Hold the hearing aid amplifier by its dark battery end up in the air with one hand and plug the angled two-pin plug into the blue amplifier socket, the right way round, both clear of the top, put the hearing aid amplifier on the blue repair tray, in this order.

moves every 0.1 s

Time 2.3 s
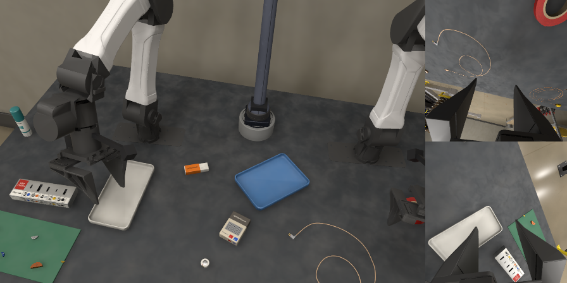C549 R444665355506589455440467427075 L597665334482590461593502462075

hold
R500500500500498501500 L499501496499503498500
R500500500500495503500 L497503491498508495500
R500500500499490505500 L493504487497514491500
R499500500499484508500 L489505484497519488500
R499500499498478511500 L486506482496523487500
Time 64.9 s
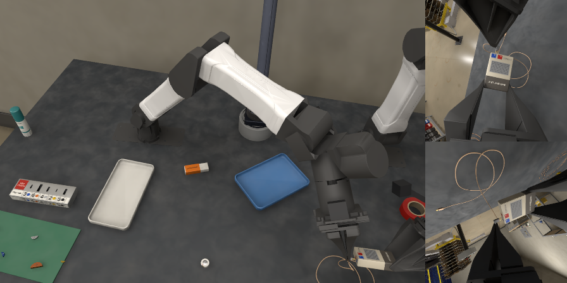C549 R561661318523564427588455489001 L580666319445573459528562574045

R501488499503489492500
R506489494503489492500
R506494495504490494500
R506501499504491497500
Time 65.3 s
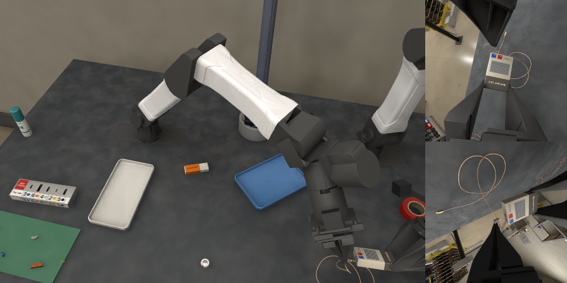C549 R560662317530567432587452492001 L580666319445573459528562574045

R507501501503492498500
R506503502
hold
hold
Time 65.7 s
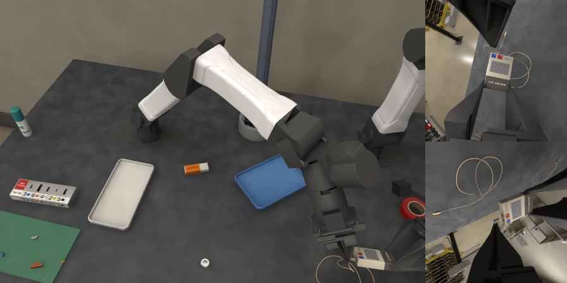C549 R561661317534567434587451495001 L580666319445573459528562574045

hold
hold
R501504499
R501502499
R500501500
R500500500
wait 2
R498500498 L497501501501500500500
R497500497501499500500 L499503500501499498500
R496500496 L500504500
hold
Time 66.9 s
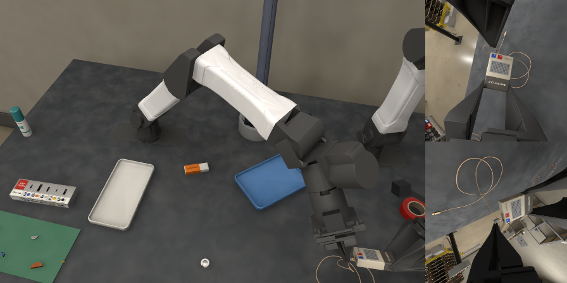C549 R561661317534567434587450495001 L580666319446574460528561574045

hold
hold
L499502500501499499500
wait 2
L498503500
L497503500501500498500
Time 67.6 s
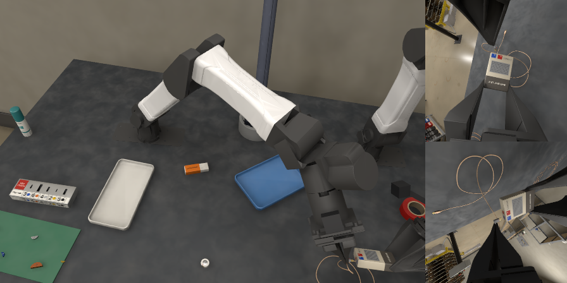C549 R560661316534567434587450494001 L580666319447574459529561574045

hold
hold
hold
L499502500
